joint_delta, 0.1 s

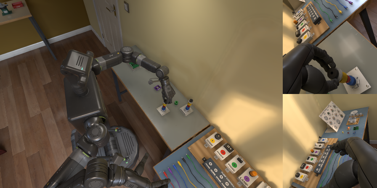R joints 90 143 -41 138 102 -63 98, 207 -464 1320, 79 29 -54, 32 -95 -4, 96, tips 15 -12 123, 21 106 124, 4 106 125, -13 107 122, -28 104 102. L joints 81 21 -83 82 96 -58 -25, 488 -36 1005, 0 0 -100, -15 99 0, 22, tips 15 -28 125, 24 -66 126, 6 -64 125, -10 -43 56, -22 -42 51. Torso joints 357. Base. Camera 126 -534 1962, 19 53 -83, 94 -34 -1

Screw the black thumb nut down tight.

R501500499500499500499500 L514522469598302537866505t500503500i500498500m500497500r500500500l501501501 B500500500
